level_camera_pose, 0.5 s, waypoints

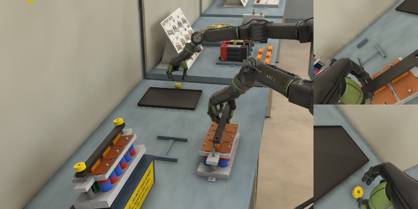R 74 772 2065, -1 100 -1, -100 -1 -10, 38, tips 15 20 124, 24 73 125, 7 73 125, -10 40 66, -22 39 60. L 197 675 1378, 0 100 0, 96 0 -29, 18, tips 15 -23 124, 23 -56 126, 5 -56 125, -10 -43 56, -22 -41 51. Base. Camera 822, -2 40 91, 100 4 0
R519693766499600499400499490038t500500500i500500500m500500500r500500500l500500500 L549669594500600500596500471018t500500500i500500500m500500500r500500500l500500500 B500500500

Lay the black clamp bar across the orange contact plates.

L548670595497600501595503470003t502473492i498514495m500512494
